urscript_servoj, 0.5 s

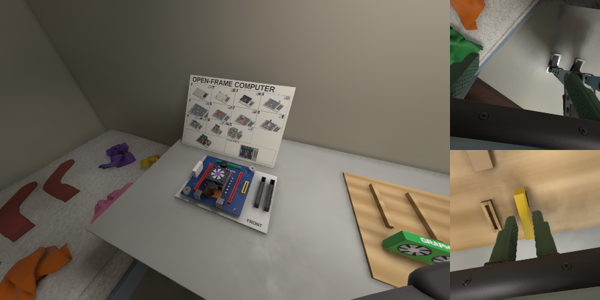R joints 121 137 -91 104 90 -89 -4, 89 -695 53, -1 0 -100, -50 -86 0, 21. L joints 126 94 -85 124 -85 97 -150, 358 460 102, -1 0 -100, 0 -100 0, 110. Torso joints 335. Base. Camera 220 -14 444, 74 -13 -66, -17 -99 0
servoj([2.1128, 2.3968, -1.5872, 1.8076, 1.5752, -1.5482, -0.0617]) # right
rq_move(207) # right
servoj([2.1940, 1.6478, -1.4891, 2.1627, -1.4860, 1.7001, -2.6216]) # left
rq_move(0) # left
set_torso([0.335])
set_base([0.000, 0.000, 0.0000])

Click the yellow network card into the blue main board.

servoj([2.1362, 2.3954, -1.6412, 1.8040, 1.5506, -1.5138, -0.0627]) # right
servoj([2.1957, 1.6480, -1.4873, 2.1626, -1.4846, 1.7023, -2.6216]) # left
set_base([0.000, 0.000, -0.0001])
